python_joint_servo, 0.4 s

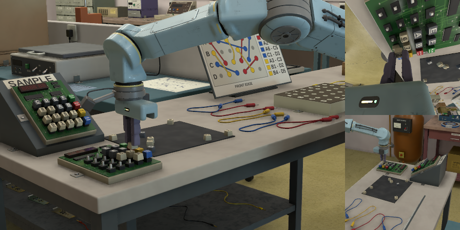R joints 13 67 -56 64 28 88 95, 588 -392 933, 1 1 -100, -10 -99 -1, 14. Torso joints 542. Camera 1334 548 1259, -66 -71 -23, -73 68 -2
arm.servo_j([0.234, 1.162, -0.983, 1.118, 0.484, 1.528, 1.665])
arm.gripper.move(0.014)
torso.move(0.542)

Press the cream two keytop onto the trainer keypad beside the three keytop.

arm.servo_j([0.233, 1.181, -0.957, 1.063, 0.474, 1.532, 1.638])
arm.gripper.move(0.000)
